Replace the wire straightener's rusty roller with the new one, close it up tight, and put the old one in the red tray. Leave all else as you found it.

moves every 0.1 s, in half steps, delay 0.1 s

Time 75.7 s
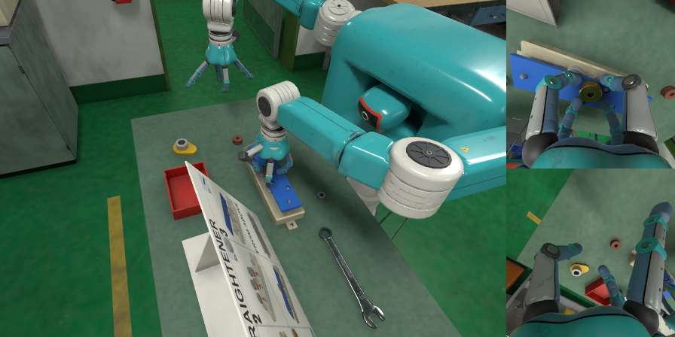C548 R484621439500600500535500406038t500474623i592500612m500526623r404500609e502562510 L518641374500600500401500486040t500527623i527500623m500473623r473500623e566580321

L502496501498390499500
L500496500498390499500
L500498500500390500500
L502498501500390500500
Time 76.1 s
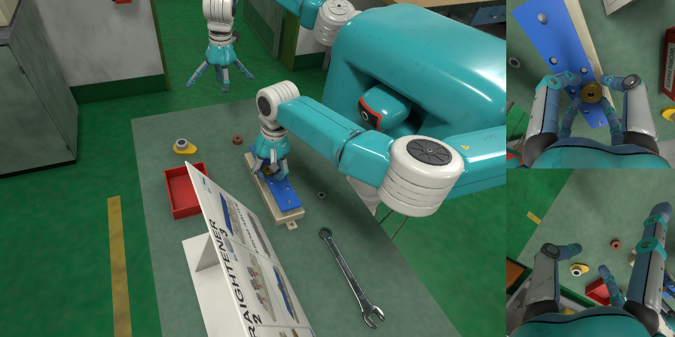C548 R484621439500600500535500406038t500474623i592500612m500526623r404500609e502562510 L518641374500600500444500417040t500527623i527500623m500473623r473500623e566579321

L502496501500390500500
L502496501500398500500t500496500i497500500m500503500r504500500
L502498501501436498500m500504500
Lt500496500i496500500r504500500
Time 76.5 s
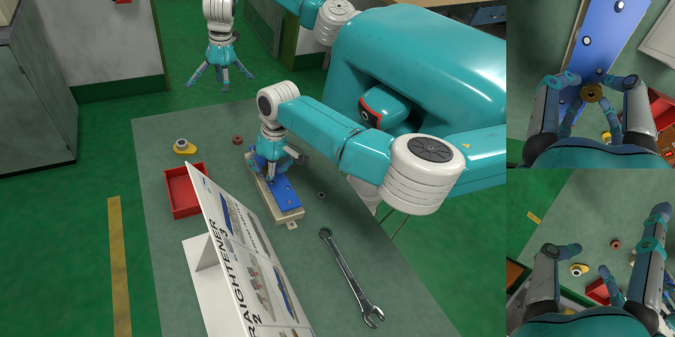C548 R484621439500600500535500406038t500474623i592500612m500526623r404500609e502562510 L518641374500600500517500401038t500525623i526500623m500474623r474500623e566578321

L502498501500498500500t500496500i496500500m500504500r504500500
Lt500496500m500504500r504500500
Lt500496500i496500500m500504500r504500500
Lt500497499i496500499m500504499r505500499
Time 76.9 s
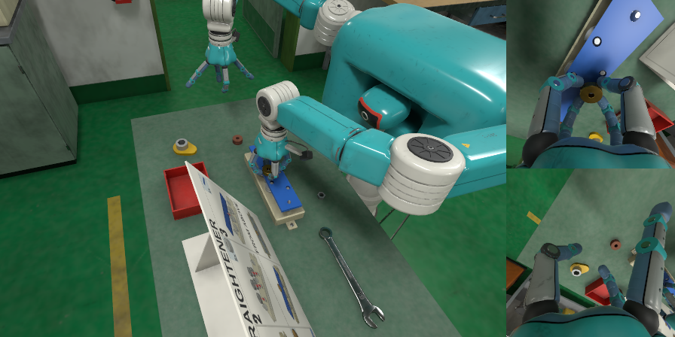C548 R484621439500600500535500406038t500474623i592500612m500526623r404500609e502562510 L518641374500600500521500402029t500521623i522500623m500479623r478500623e566578321

L502498501500508500500t500490495i487500494m500513494r514500493
L502498501500546500500t500485492i480500489m500521488r522500488
L502498501500588500500t500486493i482500491m500519490r520500489
L502496501500606500500t500487494i483500492m500518491r519500490
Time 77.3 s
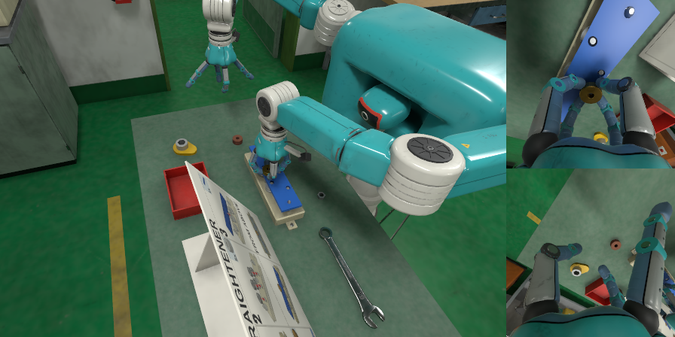C548 R484621439500600500535500406038t500474623i592500612m500526623r404500609e502562510 L518642374500600500497500400025t500519622i519500621m500481622r481500622e566579321

L502496501501610503500m500518491
L501496503501610503500t500487493i483500491
L501496503500610500500
L501496503500612500500
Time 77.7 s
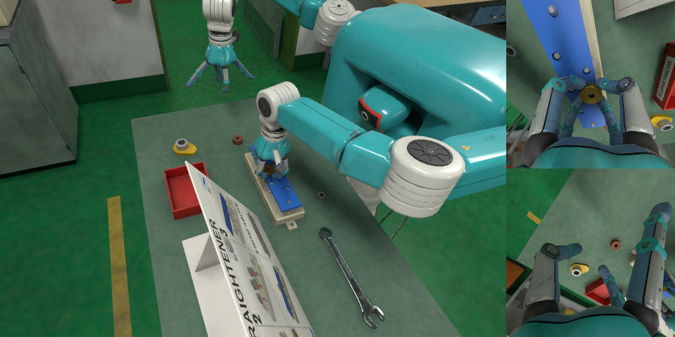C548 R484621439500600500535500406038t500474623i592500612m500526623r404500609e502562510 L518642374500600500424500435025t500519622i519500622m500481622r481500622e566579321

L501496503499612502500t500485492i480500489m500521488r522500487
L502496501499612502500t500482490i476500486m500525485r526500484
L502496501500612500500t500480489i474500484m500528483r528500482
L502496501500610500500t500486493i481500490m500520490r521500489
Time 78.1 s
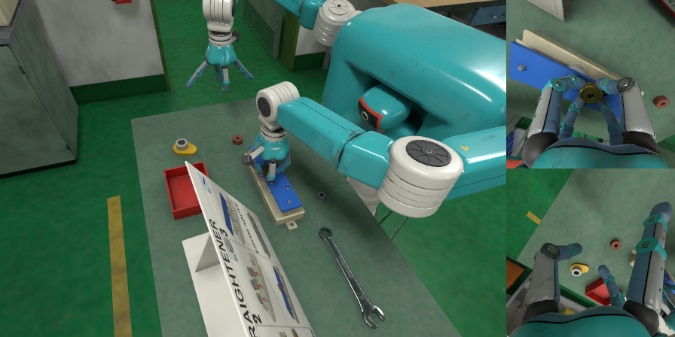C548 R484621439500600500535500406038t500474623i592500612m500526623r404500609e502562510 L518642374500600499401500513024t500519622i519500621m500481622r481500622e566580321

L502496501502610501500i482500490m500519490r520500489
L503496502502612501500i482500491
L503496502500610500500
L502496501499610502500i481500490m500520489r521500489
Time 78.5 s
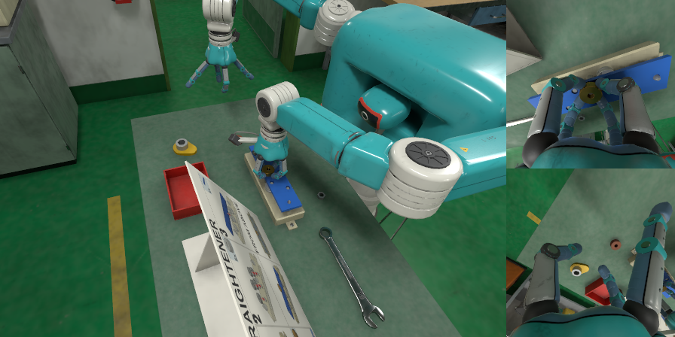C548 R484621439500600500535500406038t500474623i592500612m500526623r404500609e502562510 L518642374500600500444500583024t500519622i519500622m500481622r481500622e566580321

L502496501500610500500t500483491i478500487m500523487r524500486
L502496501500610500500t500485492i480500489m500521488r522500488
L502496501500610500500t500487493i482500491m500518490r519500490
L503496502502610501500i483500491
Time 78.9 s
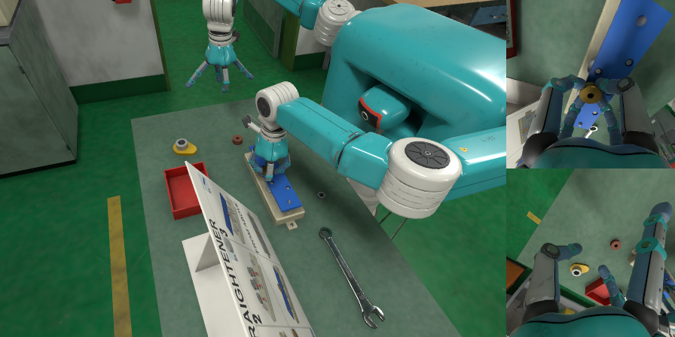C548 R484621439500600500535500406038t500474623i592500612m500526623r404500609e502562510 L518642374500600500523500597024t500519622i519500622m500481622r481500622e566580321

L502496501502610501500
L502496501499612502500t500486493i481500490m500521489r521500489
L502496501499612502500i482500490m500519490r520500489
L502496501500612500500
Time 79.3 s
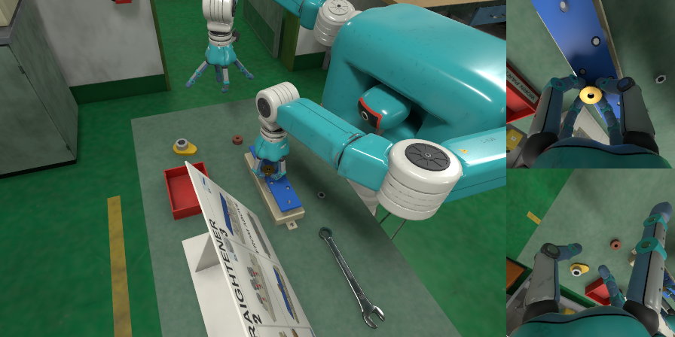C548 R484621439500600500535500406038t500474623i592500612m500526623r404500609e502562510 L518642374500600500588500548024t500519622i519500622m500481622r481500622e566581321

L502496501500610500500
L502496501499610502500
L502496501499602502500t500489495i486500493m500515493r516500492
L502496501500566500500t500496498i495500498m500505498r506500498
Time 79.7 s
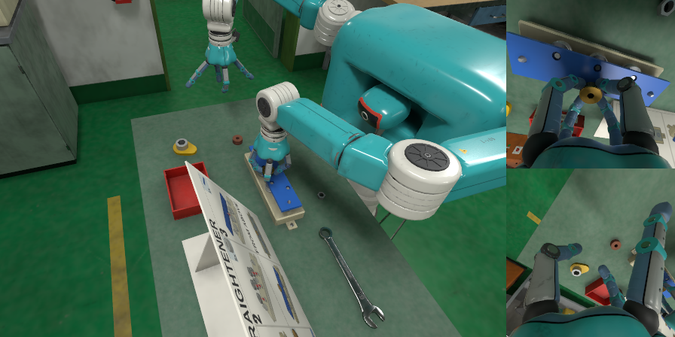C548 R484621439500600500535500406038t500474623i592500612m500526623r404500609e502562510 L518642374500600500595500468024t500519622i519500621m500481622r481500622e566581321

L502496501500528500500t500501500i501500500m500499500r499500500
L502496501500504500500t500502500i502500500m500498500r498500500
L502496501500490500500t500503500i503500500m500497500r497500500
L502496501500450500500t500504500i504500500m500497500r497500500
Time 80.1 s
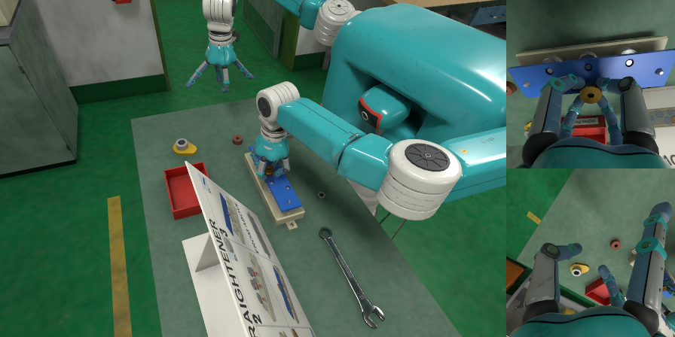C548 R484621439500600500535500406038t500474623i592500612m500526623r404500609e502562510 L518642374500600500586500449028t500521622i520500622m500479622r479500623e566581321

L502498501500410500500t500503500i503500500
L500498500500394500500
L500498500500392500500t500502500i502500500m500498500r498500500
L502498501501388498500i503500501m500497500r498500500
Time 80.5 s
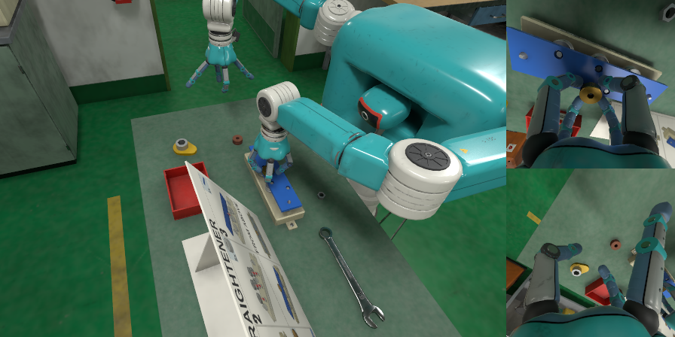C548 R484621439500600500535500406038t500474623i592500612m500526623r404500609e502562510 L518642374500600500599500513035t500525622i524500622m500476622r476500623e566580321

L502498501501390498500t500502500r498500500
L502498501500388500500t500501501m500498501e500506500
L502496501500390500500t500501501
L502496501500388500500r499500501
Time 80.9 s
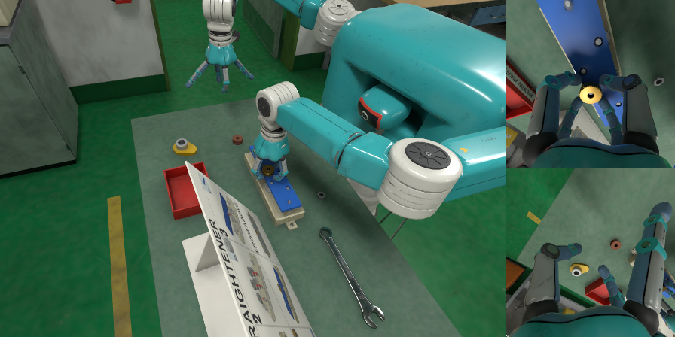C548 R484621439500600500535500406038t500474623i592500612m500526623r404500609e502562510 L518642374500600500565500576039t500526623i526500623m500474622r474500623e566581321

L500498500500390500500
L502498501500390500500r499500500
L502498501501388498500
L502496501501390498500
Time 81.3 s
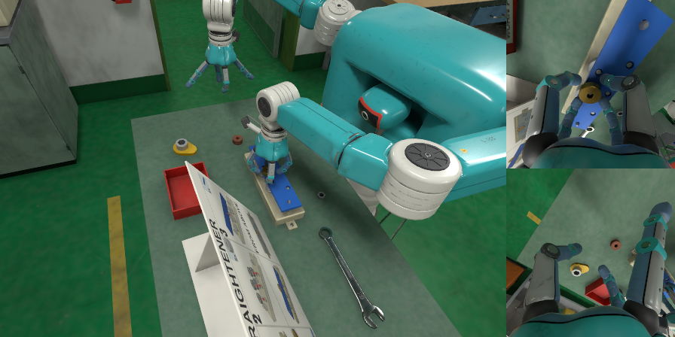C548 R484621439500600500535500406038t500474623i592500612m500526623r404500609e502562510 L518642374500600500476500597041t500527623i526500623m500473623r473500623e566581321

L502498501500390500500
L502498501498390499500
L500496500500390500500
L500496500500388500500
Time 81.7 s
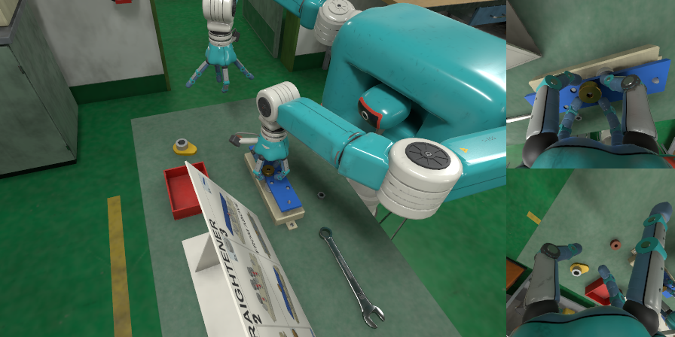C548 R484621439500600500535500406038t500474623i592500612m500526623r404500609e502562510 L518642374500600500412500548041t500527623i526500623m500473623r473500623e566580321

L503498499500388500500
L502498501501388498500
L502498501501390498500
L502498501498390499500
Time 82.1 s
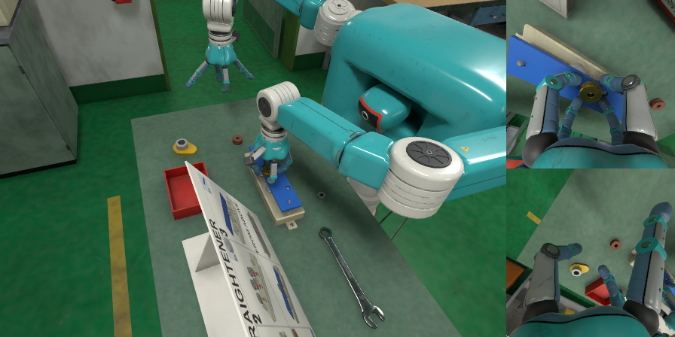C548 R484621439500600500535500406038t500474623i592500612m500526623r404500609e502562510 L518642374500600501406500466041t500527623i526500623m500473623r473500623e566580321

L502498501498388499500
L502496501500388500500
L500496500500390500500
L500496500500390500500e501504498
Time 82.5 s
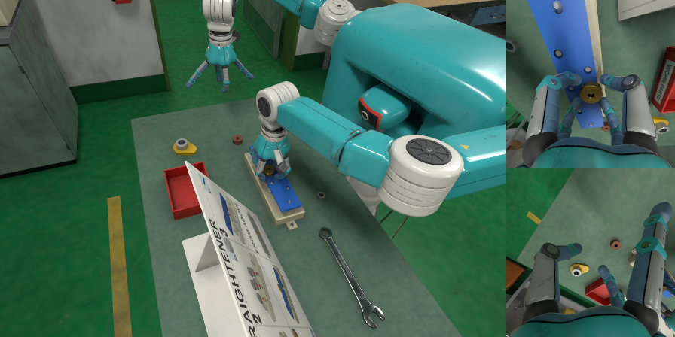C548 R484621439500600500535500406038t500474623i592500612m500526623r404500609e502562510 L518642374500600500462500407041t500527623i526500623m500473623r473500623e566579321

L502498501500396500500t500495500i497500500m500504500r504500500
L502498501500436500500t500494500i496500500m500505500
Lt500494500m500505500r504500500
Lt500495500i496500500m500505500r504500500
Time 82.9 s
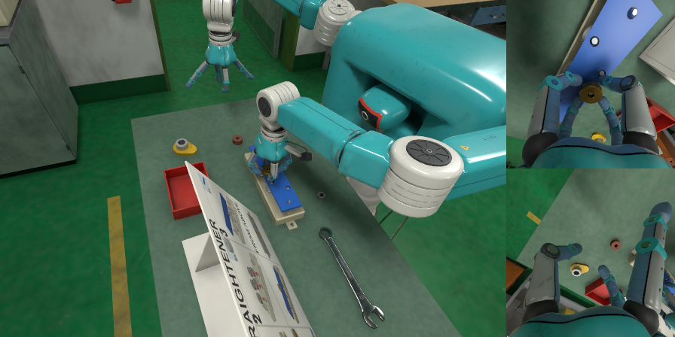C548 R484621439500600500535500406038t500474623i592500612m500526623r404500609e502562510 L518642374500600500521500402033t500522623i524500623m500476623r475500623e566579321

Lt500499500i496500501m500504500r504500501
Li496500500r504500500
Lt500492496i492500496m500510495r509500496
L502498501500508500500t500485493i484500491m500518491r517500491
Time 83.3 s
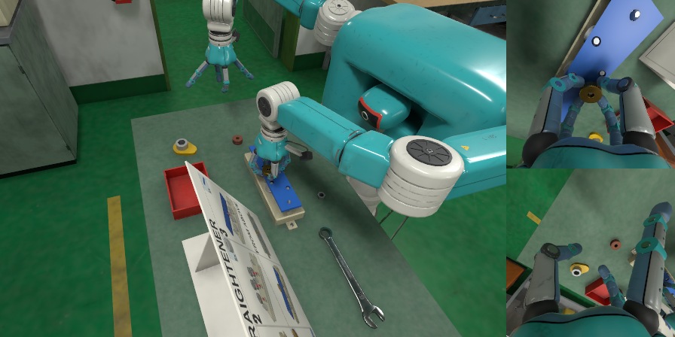C548 R484621439500600500535500406038t500474623i592500612m500526623r404500609e502562510 L518642374500600500521500402029t500522624i521500624m500479624r479500624e566579321

L502498501500546500500t500484493i483500491m500519490r517500491
L502496501500588500500t500484493i483500491m500519490r518500491
L502496501500608500500t500484492i481500490m500521489r519500490
L502496501500610500500
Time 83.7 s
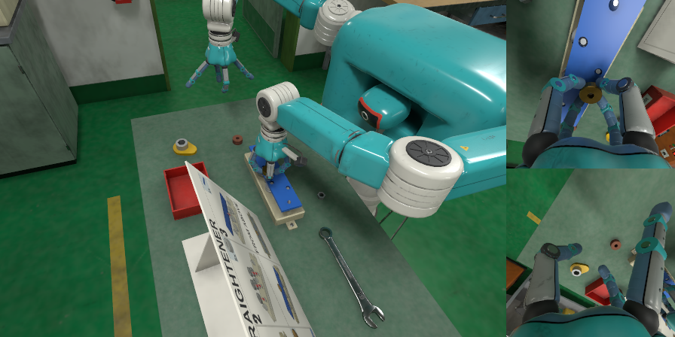C548 R484621439500600500535500406038t500474623i592500612m500526623r404500609e502562510 L518642374500600500477500403025t500519623i519500622m500481623r480500622e566580321

L502496501500612500500i482500491m500520490r518500491
L502496501500612500500
L502496501501612503500t500486493i483500491m500519490r517500491
L502496501501610503500
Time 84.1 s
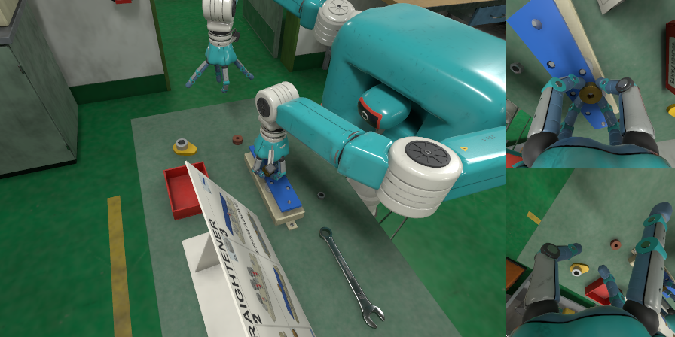C548 R484621439500600500535500406038t500474623i592500612m500526623r404500609e502562510 L518642374500600500412500453025t500519623i519500622m500481623r480500622e566580321

L502496501500610500500
L501496503500610500500
L502496501500610500500
L502496501499610502500
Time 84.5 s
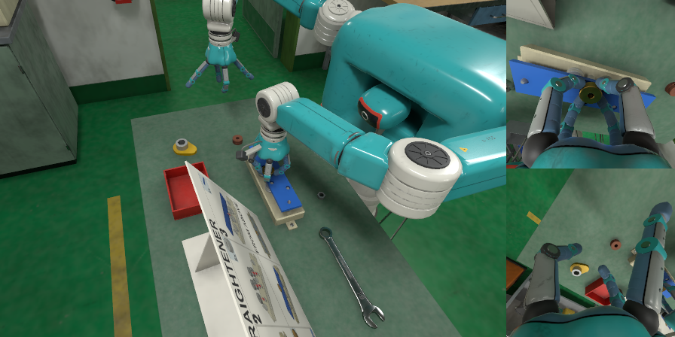C548 R484621439500600500535500406038t500474623i592500612m500526623r404500609e502562510 L518642374500600500406500533025t500519623i519500622m500481622r480500622e566580321

L502496501499612502500
L502496501500610500500
L502496501500612500500
L502496501500612500500
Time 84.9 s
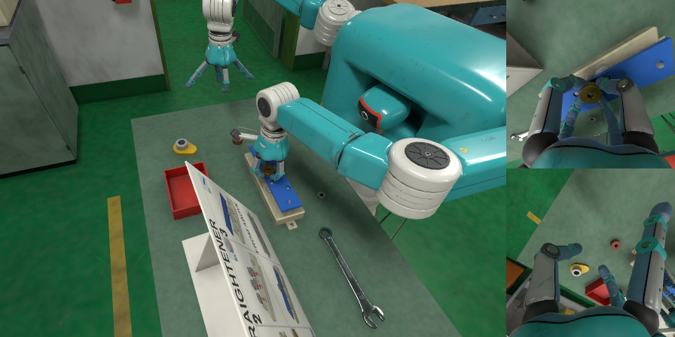C548 R484621439500600500535500406038t500474623i592500612m500526623r404500609e502562510 L518642374500600500462500592025t500519623i519500622m500481622r480500622e566581321

L502496501502610501500
L502496501500610500500
L502496501500612500500
L502496501499614502500
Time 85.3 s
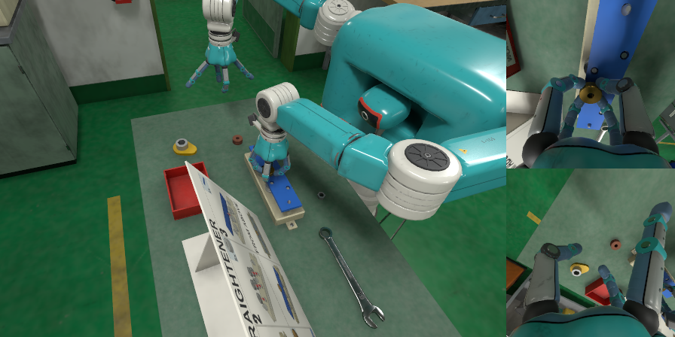C548 R484621439500600500535500406038t500474623i592500612m500526623r404500609e502562510 L518642374500600500543500590025t500519623i519500622m500481622r480500622e566581321

L502496501501612503500
L502496501500610500500
L502496501500608500500
L502496501500610500500
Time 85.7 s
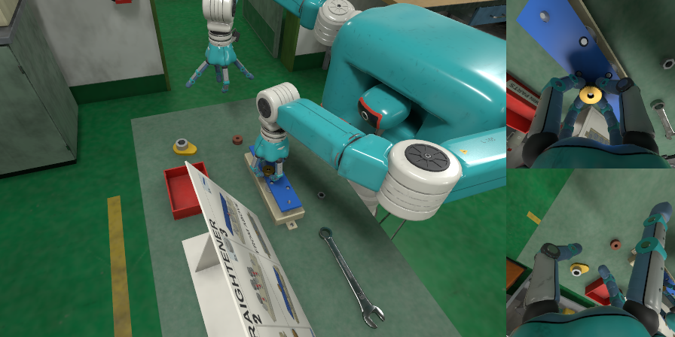C548 R484621439500600500535500406038t500474623i592500612m500526623r404500609e502562510 L518642374500600500593500538025t500519623i519500622m500481622r481500622e566581321

L502496501499610502500
L502496501499604502500t500489495i487500494m500515493r513500494
L502496501500566500500t500496498i495500498m500505498r505500498
L502496501500526500500t500501500i501500500m500499500r499500500
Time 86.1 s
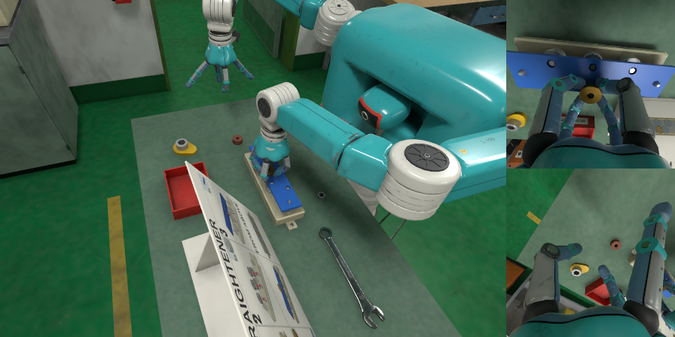C548 R484621439500600500535500406038t500474623i592500612m500526623r404500609e502562510 L518642374500600500588500453025t500519623i519500622m500481623r480500622e566581321

L502496501500504500500t500502500i502500500m500498500r498500500
L502496501500490500500t500503500i503500500m500497500r497500500
L502498501500450500500t500504500i504500500m500496500r497500500
L502498501500410500500t500505500i505500500m500495500r495500500
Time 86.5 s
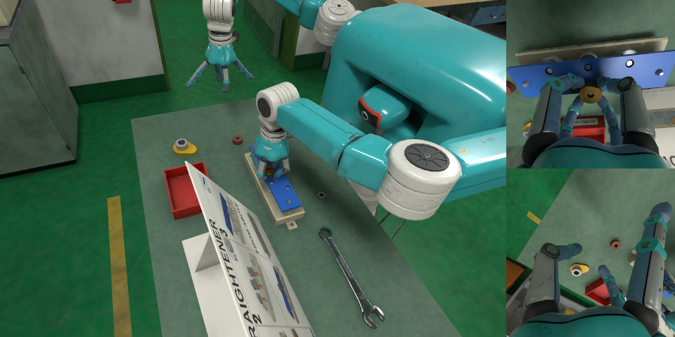C548 R484621439500600500535500406038t500474623i592500612m500526623r404500609e502562510 L518642374500600500590500455031t500522623i522500622m500478623r477500622e566581321

L502498501500392500500
L500498500500392500500i503500501
L500498500500390500500
L502496501501390498500r500500501
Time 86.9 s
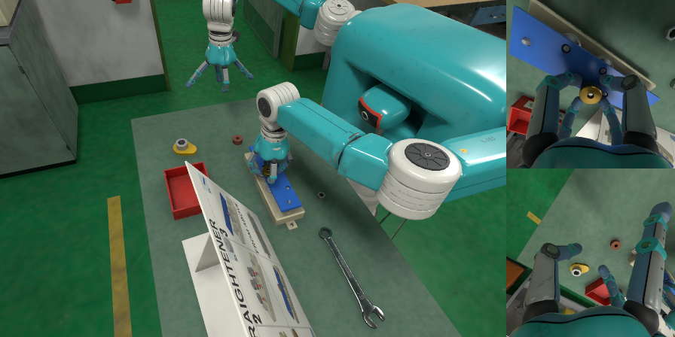C548 R484621439500600500535500406038t500474623i592500612m500526623r404500609e502562510 L518642374500600500594500533040t500527623i527500623m500473623r473500623e566581321

L502496501501390498500
L502498501500388500500e501506498
L502498501500388500500
L502498501500390500500
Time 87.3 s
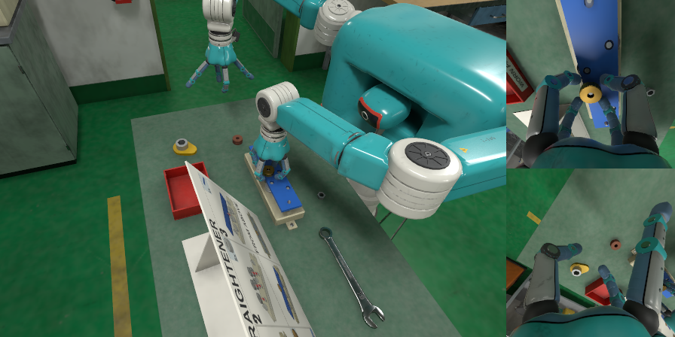C548 R484621439500600500535500406038t500474623i592500612m500526623r404500609e502562510 L518642374500600500538500592040t500527623i527500623m500473623r473500623e566581321

L500496500500390500500
L502496501500388500500
L502498501500390500500
L502498501501390498500
